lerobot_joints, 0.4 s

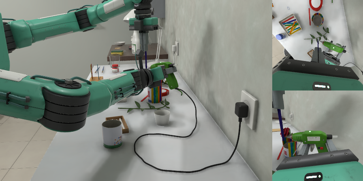R joints 76 4 -92 75 157 26 80, 735 241 181, 68 73 -3, 69 -62 37, 55. L joints 99 45 -82 87 95 -104 -81, 645 297 270, 1 0 -100, 84 -54 1, 1. Torso joints 526. Base. Camera 637 -801 438, -3 95 -30, 100 2 -4
{"right_j1.pos": 75.7, "right_j2.pos": 3.8, "right_j3.pos": -92.0, "right_j4.pos": 75.0, "right_j5.pos": 156.8, "right_j6.pos": 25.5, "right_j7.pos": 80.0, "right_grip.pos": 50, "left_j1.pos": 99.0, "left_j2.pos": 45.5, "left_j3.pos": -81.8, "left_j4.pos": 86.7, "left_j5.pos": 94.9, "left_j6.pos": -104.4, "left_j7.pos": -80.7, "left_grip.pos": 1, "t1.pos": 525.9, "forward.pos": 0.0, "left.pos": 0.0, "turn_left.pos": 0.0}

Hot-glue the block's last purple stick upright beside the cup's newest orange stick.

{"right_j1.pos": 75.7, "right_j2.pos": 3.8, "right_j3.pos": -91.9, "right_j4.pos": 75.0, "right_j5.pos": 156.8, "right_j6.pos": 25.5, "right_j7.pos": 80.0, "right_grip.pos": 50, "left_j1.pos": 98.3, "left_j2.pos": 44.8, "left_j3.pos": -82.0, "left_j4.pos": 86.0, "left_j5.pos": 94.1, "left_j6.pos": -103.6, "left_j7.pos": -80.9, "left_grip.pos": 0, "t1.pos": 525.9, "forward.pos": 0.0, "left.pos": 0.0, "turn_left.pos": 0.0}
